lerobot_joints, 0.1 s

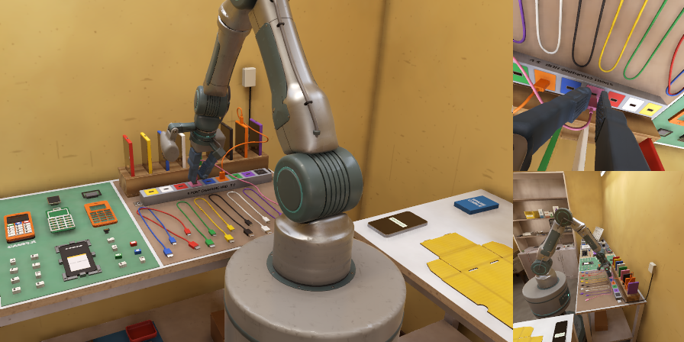R joints -23 29 119 17 15 -17, 525 229 60, 26 19 -95, -41 91 7, 14. Torso joints 171. Base. Camera -764 212 622, 91 -11 -39, -11 -99 3
{"j1.pos": -22.9, "j2.pos": 28.8, "j3.pos": 118.8, "j4.pos": 17.4, "j5.pos": 14.5, "j6.pos": -17.2, "grip.pos": 15, "t1.pos": 171.1, "forward.pos": 0.0, "left.pos": 0.0, "turn_left.pos": 0.0}

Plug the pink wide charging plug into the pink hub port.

{"j1.pos": -22.9, "j2.pos": 29.5, "j3.pos": 118.9, "j4.pos": 18.2, "j5.pos": 13.8, "j6.pos": -18.0, "grip.pos": 0, "t1.pos": 171.1, "forward.pos": 0.2, "left.pos": -0.1, "turn_left.pos": 0.0}
